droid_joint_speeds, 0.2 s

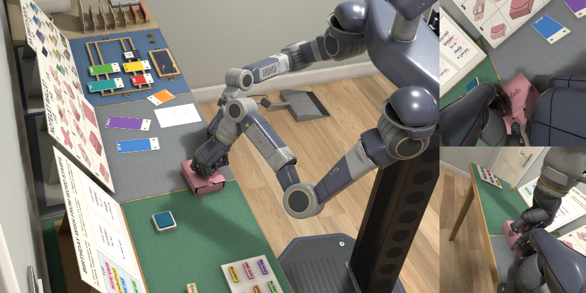R joints 70 50 -94 104 71 -54 -30, 444 -125 830, 8 14 -99, 53 83 16, 48, tips 15 3 124, 15 89 126, 6 43 75, -10 40 66, -21 39 60. L joints -6 47 -52 80 13 -99 65, 489 -51 838, -19 -3 -98, -97 -16 20, 20, tips 17 -23 107, 17 -72 108, 6 -43 74, -10 -40 66, -21 -39 60. Torso joints 544. Base. Camera 744 1200 2055, -16 -73 -66, -98 17 5

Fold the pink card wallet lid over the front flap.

[0.00, 0.00, 0.00, 0.00, 0.00, 0.00, 0.00, 0.47, 0.000, 0.000, 0.000, 0.000, 0.000, 0.000, 0.000, 0.000, 0.000, 0.000, 0.000, 0.000, 0.000, 0.000, 0.000, 0.00, 0.00, 0.00, 0.00, 0.00, 0.00, 0.00, 0.79, 0.000, 0.000, 0.000, 0.003, 0.005, 0.001, 0.000, 0.000, 0.000, 0.000, 0.000, 0.000, 0.000, 0.000, 0.000, 0.000, 0.000, 0.000, 0.00]
